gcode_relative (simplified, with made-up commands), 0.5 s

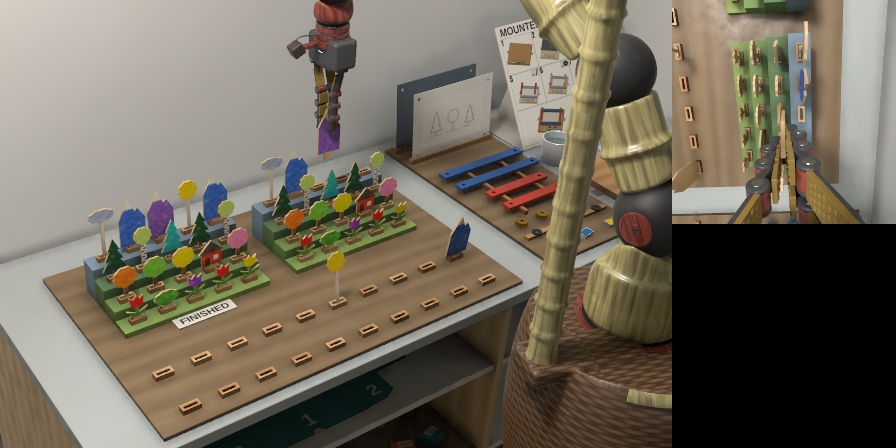R 646 334 254, -2 0 -100, 95 32 -2, 3. Base. Camera -1031 849 1155, 80 -26 -55, -28 -96 4

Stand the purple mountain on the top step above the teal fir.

G91 G1 X26.9 Y6.1 Z-61.7 A0.2 B-0.4 C0.0 S0.0
